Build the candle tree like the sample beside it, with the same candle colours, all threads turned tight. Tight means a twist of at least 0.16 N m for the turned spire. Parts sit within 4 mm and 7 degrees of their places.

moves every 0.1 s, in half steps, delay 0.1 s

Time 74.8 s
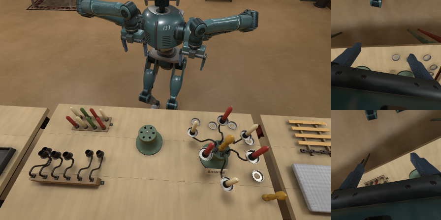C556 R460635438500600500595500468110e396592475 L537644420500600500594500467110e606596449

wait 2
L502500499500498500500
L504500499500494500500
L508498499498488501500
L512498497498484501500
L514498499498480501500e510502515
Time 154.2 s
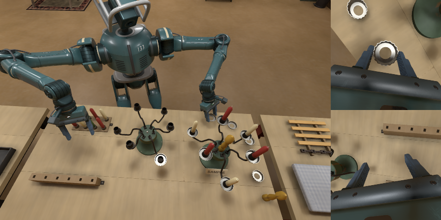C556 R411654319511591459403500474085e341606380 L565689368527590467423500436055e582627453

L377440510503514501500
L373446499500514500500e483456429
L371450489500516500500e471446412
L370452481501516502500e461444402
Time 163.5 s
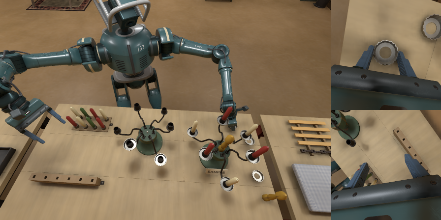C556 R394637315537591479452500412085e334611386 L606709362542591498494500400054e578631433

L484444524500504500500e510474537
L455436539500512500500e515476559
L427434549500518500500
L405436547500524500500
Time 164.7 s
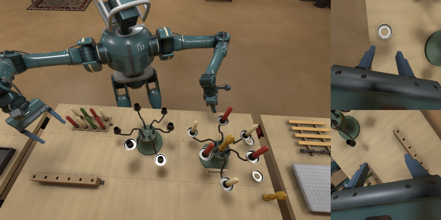C556 R394637315537591479452500412085e334611386 L575684377540590485466500406049e582625453

L514508497500494500500
L528518495500486500500
L546540492500478500500
L560560489500472500500
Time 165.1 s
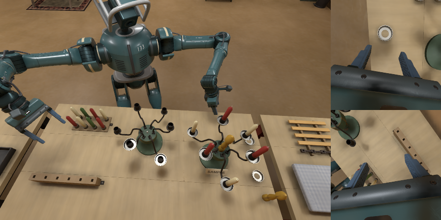C556 R393637315537591479452500412085e334611386 L578686376541591487470500405070e582626453

L561566486500472500500
L549558489500476500500
L534542493500484500500
L518528497500492500500
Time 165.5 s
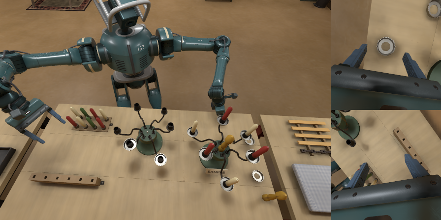C556 R393637315537591479452500412085e334611386 L590698373542591496490500401085e581628446

L508514499
hold
L500500500
hold
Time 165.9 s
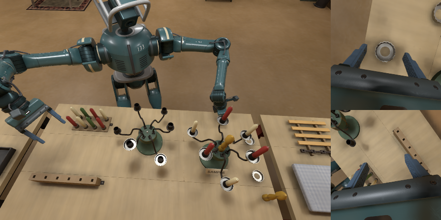C556 R393637315537591479452500412085e334611386 L592702373542591498493500400085e581629445

L500502500
L499516498
L501532497500498500495
L501538497
L501532497497500499464e497502488
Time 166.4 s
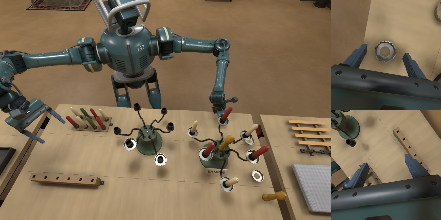C556 R393637315537591479452500412085e334611386 L592706373542591498494501400085e581630444

L500522500
L500512500
hold
hold
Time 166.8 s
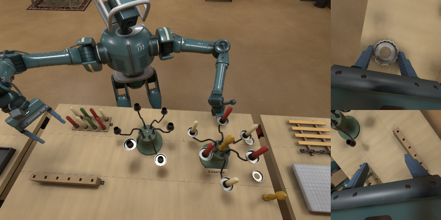C556 R393637315537591479452500412085e334611386 L592711372542590497494499400056e581631442

hold
L500492500501500502493
L499478503501500502504
L494456511500502500500
L481442523500504500500
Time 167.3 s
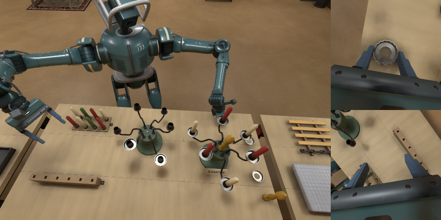C556 R394637315537591480452500412085e334611386 L592708373542591497494500400055e581630444

L452432536500512500500
L423430546502520499500
L402434541502526499500
L390440531501530502500
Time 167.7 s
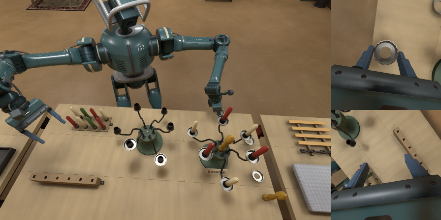C556 R393637315537591479452500412085e334611386 L582695380542591493485500401055e582628453

L382442521501534502500e497480499
L380444513500534500500
L376446507502536499500
L373448501503536501500
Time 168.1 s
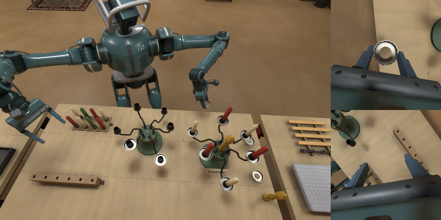C556 R393637315537591479452500412085e334611386 L555681386539590482459500409055e581623451

L374448497501536502500e479448425
L372450493501536502500e468440414
L372450487501536502500e454436406
L370452483501538502500e443436406
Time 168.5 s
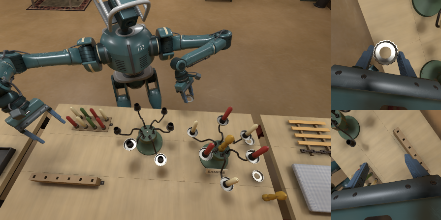C556 R393637315537591479452500412085e334611386 L529670385533590473436500423055e575611434

L370452481501538502500e433438408
L371454478501538502500e425444416
L371456474501538502500e417452421
L370456470501538502500e414458429
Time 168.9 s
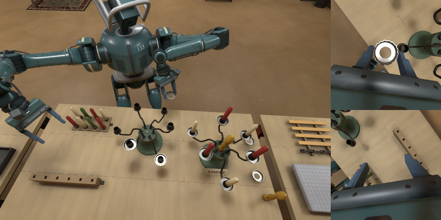C556 R393637315537591479452500412085e334611386 L506661382526590466420501440055e564601420

L370458466501538502500e411466434
L373462462501538502500e412476442
L375466457499538503500e413484449
L374470449499538503500
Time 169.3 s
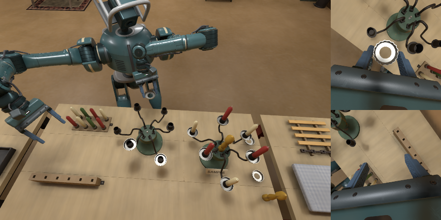C556 R393637315537591479452500412085e334611386 L475651374514591460405501468055e540593403

L376480442499538503500
L382494435500536500500
L397520425498532501500
L418548423498528501500
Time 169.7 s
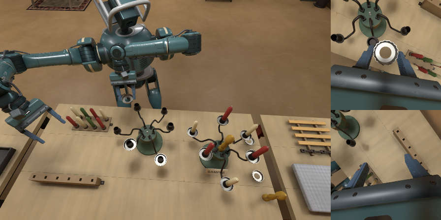C556 R393637315537591479452500412085e334611386 L450648361503591458400501494055e521596393

L446576435499518503500
L474590457498510501500
L493578477
L498558490
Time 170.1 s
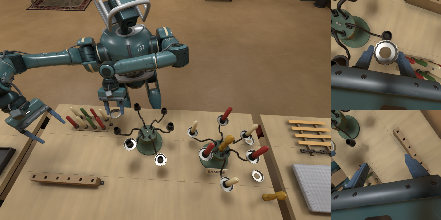C556 R393637315537591479452500412085e334611386 L440661350498591458400500506055e515604388

L499532498
L500510500
hold
hold
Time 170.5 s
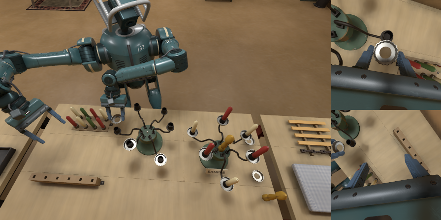C556 R393637315537591479452500412085e334611386 L440669349497590457400500506055e514607386

L500502478
L498502458
L498504451
L498504458
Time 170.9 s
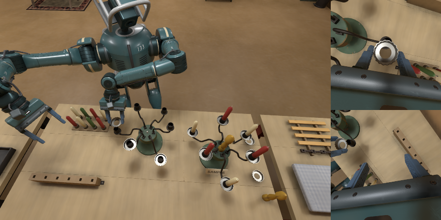C556 R393637315537591479452500412085e334611386 L439669343498591458400500506055e513609386

L500508472
L499512487
L499518496
L500522500
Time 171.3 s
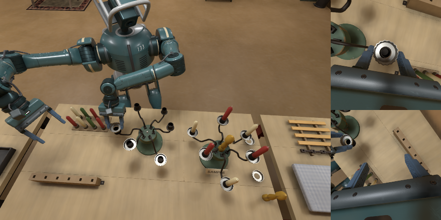C556 R393637315537591479452500412085e334611386 L439671338497591458400500506055e512611385

L500516500
hold
hold
hold
L502516499
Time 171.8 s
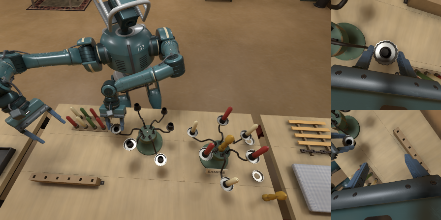C556 R393637315537591479452500412085e334611386 L439674338497591458400500506055e511613384

L503532501
L501528502
L500514500
hold
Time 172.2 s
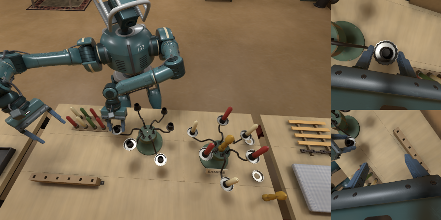C556 R393637315537591479452500412085e334611386 L439679338497591458400500506055e511615384

L502502499500500500515
hold
hold
hold
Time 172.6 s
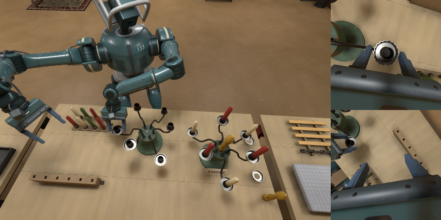C556 R393637315537591479452500412085e334611386 L440679338497590458400500506068e512615384

L498494501
L500470500e498480505
L504444500e504466509
L525434509500496500500
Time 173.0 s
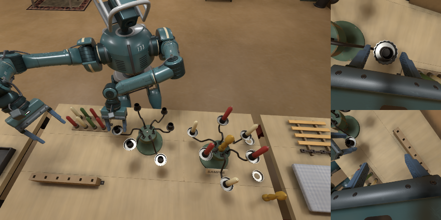C556 R393637315537591480452500412085e334611386 L439677338497591458400500506070e512614384

L549434519500494500515
L571436528500492500500
L587432534503490501500
L599430538502488499500
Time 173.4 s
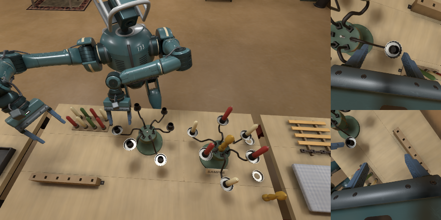C556 R393637315537591479452500412085e334611386 L449663342499590457400500503084e521605388

L601432537500488500500
L599436538500488500500
L602438539502488499500
L604436540502488499500e578480570
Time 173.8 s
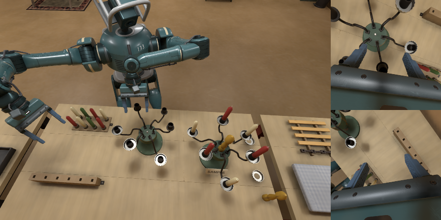C556 R393637315537591480452500412085e334611386 L473646351503590457400500493085e544598402

L604438540502488499500e573484574
L602440541502488499500
L602440539502488499500
L604442538500488500500
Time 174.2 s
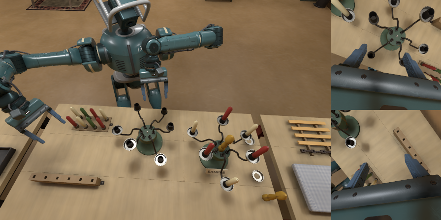C556 R393637315537591479452500412085e334611386 L492635358506591458401500485085e556596414

L602444539500488500500
L591452535502490499500
L574462529502492499500
L553476520501494497500
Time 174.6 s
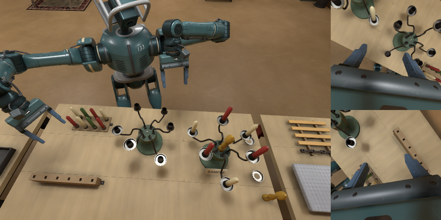C556 R394637315537591479452500412085e334611386 L513623367509591459403499477085e567598429

L533486513499496498500e510500526
L515494505500496500500
hold
hold
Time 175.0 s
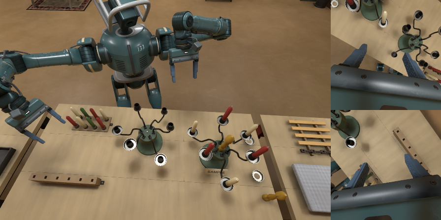C556 R393637315537591479452500412085e334611386 L521619370511591459403500474085e570599435

hold
hold
B501502500
B503507500
B505512500
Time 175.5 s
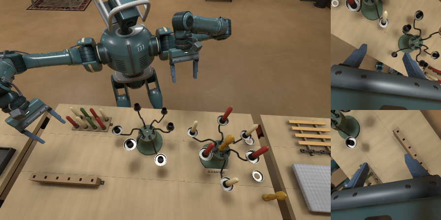C556 R394637315537591479452500412085e335611386 L522619369511591459404500474085e571599435

L504502500 B507516500
B510520500
B512524500
B513528500
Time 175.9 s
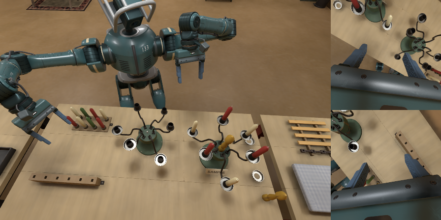C556 R402637314537591479452500412085e344611384 L530619368511591459404500473085e580599433

B514531500
B515534500
B516535500
B516537501
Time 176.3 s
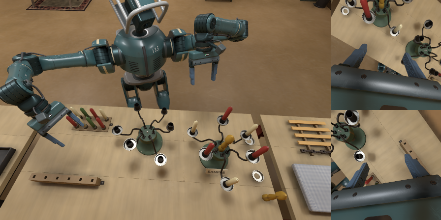C556 R415637312537591479452500412085e355611382 L543619366511591459404500473085e591599431

B517537501
B517537500
B517537500
B516536500
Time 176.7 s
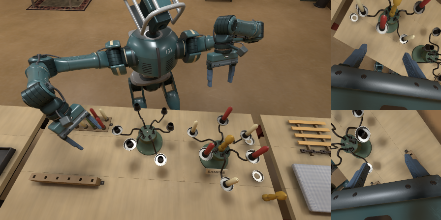C556 R433637309537591479452500412085e373611379 L561619363511591459404500473085e609599429

B516535500
B515532500
B514529500
B512526500
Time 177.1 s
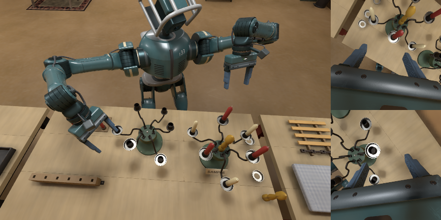C556 R449637306537591480452500412085e389611377 L577619361511591459404500473085e625599426

B510523500
B508519500
B506514500
B504509500
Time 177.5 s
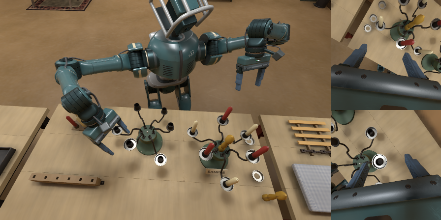C556 R461637304537591480452500412085e402611375 L589619359511591459404500473085e638599424

B503505500
hold
hold
hold
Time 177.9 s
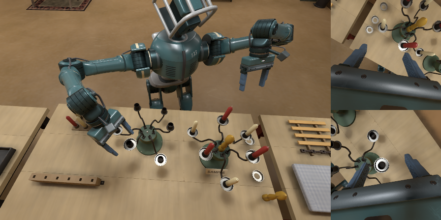C556 R463637304537591480452500412085e403611374 L591619358511591459404500473085e639599424

hold
hold
L506488487500504500500
L514482471497508499500
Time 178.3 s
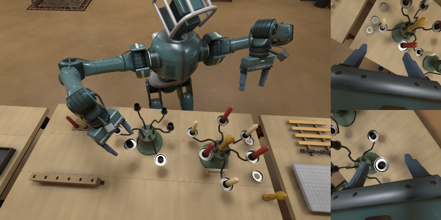C556 R463637304537591480452500412085e403611374 L591619358511591459404500473085e639599424

L528502439495514498500
L540530411493520499500
L547548395493524499500
L548556395491526499500
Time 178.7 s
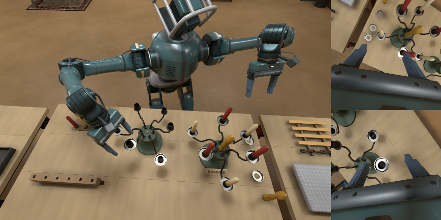C556 R463637304537591479452500412085e403611374 L596620346507589456401500483085e639602420

L545560398491526499500e503536475
L544562401491524499500
L544566401488524498500
L543570403489522500500
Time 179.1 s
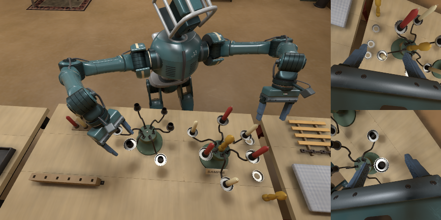C556 R463637304537591479452500412085e403611374 L605632324498587450400499502085e640610414

L540576406492522501500
L538580412492522501500
L535588419491520499500
L531596427494518500500
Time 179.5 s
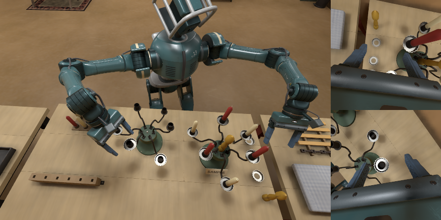C556 R463637304537591479452500412085e403611374 L615650302488583446402499521085e636622402

L524606441494514500500
L518614454494510500500
L514622471496508500500
L508622482
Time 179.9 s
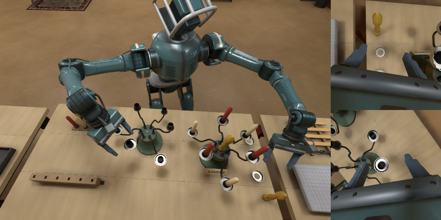C556 R463637304537591479452500412085e403611374 L619670291483581445404500530085e632631396

L503612492
L501602497500500500500
L500580500
L497556499
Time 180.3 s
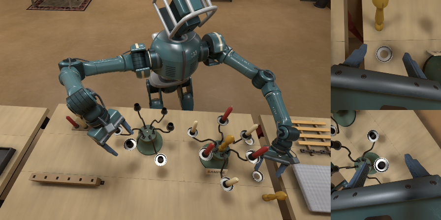C556 R463637304537591479452500412085e403611374 L621697288482581444405500532085e629645394

L500528500
hold
L500500500
hold
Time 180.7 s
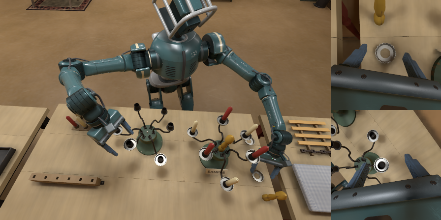C556 R463637304537591480452500412085e403611374 L620702288482581444405500531085e628647393

L499502498
L496514495
L493528492500502500495
L493534494
L497532497500500500464
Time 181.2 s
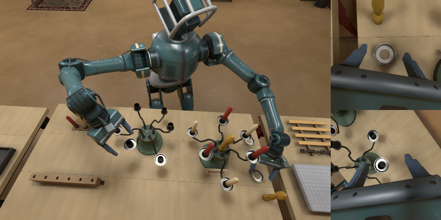C556 R463637304537591480452500412085e403611374 L619706287481581444405500532081e626648392

L497520499
L500510500
L500504500
hold
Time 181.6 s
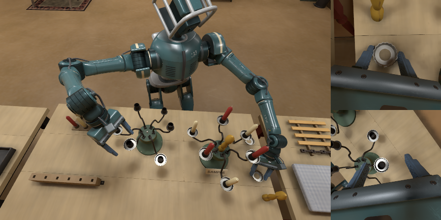C556 R463637304537591479452500412085e403611374 L619710287481581444405500532056e625651391

hold
L500492500500500500492
L500476500
L502442499e515464505
L501414502
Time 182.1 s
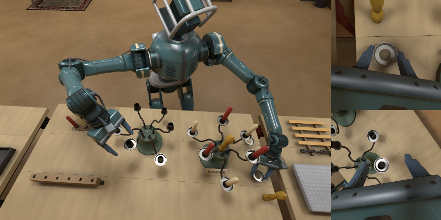C556 R463637304537591480452500412085e403611374 L619704287481581444405500532056e626647392

L500388504
L501374508
L500366515
L497368520501502502500
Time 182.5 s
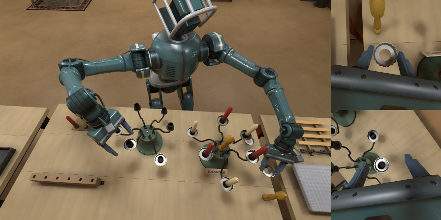C556 R463637304537591480452500412085e403611374 L619678289481581444405500532056e631635395

L492370529501506502500
L485376538500508500500
L475378551500510500500
L464388560500514500500
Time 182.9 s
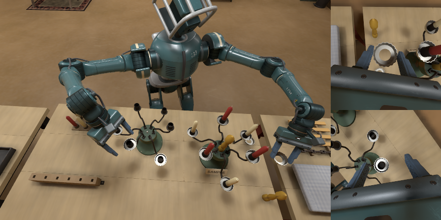C556 R463637304537591480452500412085e403611374 L617654296479581445407500536056e634626399

L448400568501520502500
L433412574501522502500e516464535
L420426579500526500500e514466535
L408438582500528500500
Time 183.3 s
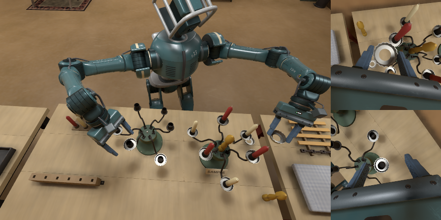C556 R463637304537591480452500412085e403611374 L605633311472581448413500549056e638617406

L400452579501530502500
L393460577501532502500
L388468575501532502500
L383472573503532501500
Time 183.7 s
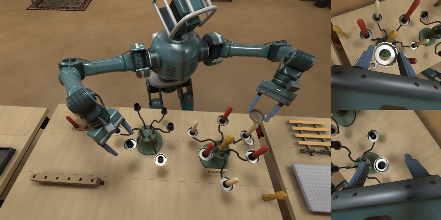C556 R463637304537591480452500412085e403611374 L581622331460581457427501569056e639612411

L379478570503534501500
L376482567501534502500
L376486562498532501500e471476471
L374490561500532500500e463470465
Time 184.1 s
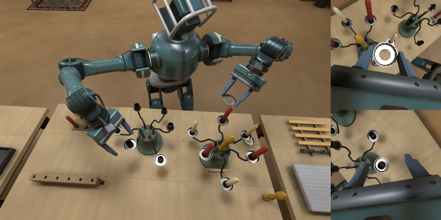C556 R463637304537591480452500412085e403611374 L559619344452581467443500582056e636609408

L374494557501534502500
L372496551501534502500
L372502547501532502500
L369504544501532502500
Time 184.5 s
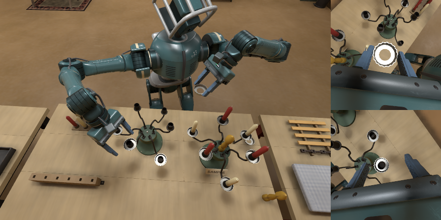C556 R463637304537591480452500412085e403611374 L532618356445581480465500594056e626604398

L368510537500532500500
L370516530498530501500
L371526521499530503500e403494451
L375538511501528502500
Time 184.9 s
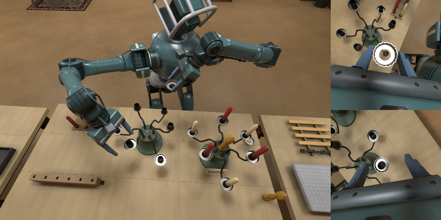C556 R463637304537591479452500412085e403611374 L500622364442581495491500600056e602600383

L387558498500524500500
L402578485498518501500
L434592479498512501500
L461596479
